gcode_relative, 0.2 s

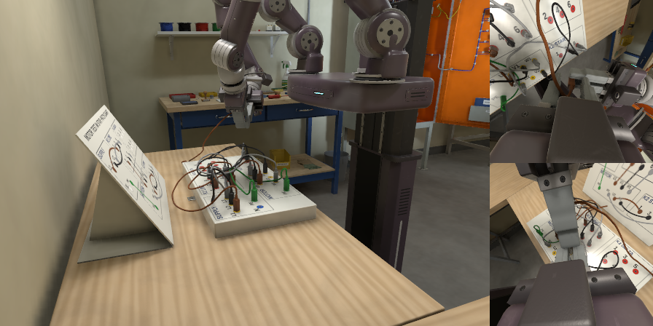R 330 -64 1019, 40 71 -58, 87 -50 -1, 12. L 342 -46 1036, -30 -51 -80, -39 -70 60, 40. Base. Camera 635 876 1210, -29 -90 -31, -95 32 -3

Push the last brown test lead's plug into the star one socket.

T1 G91 G1 X0.0 Y0.0 Z0.0 A0.0 B0.0 C0.0 S0.0
T2 G91 G1 X0.0 Y0.0 Z0.0 A0.0 B0.1 C0.0 S5.8
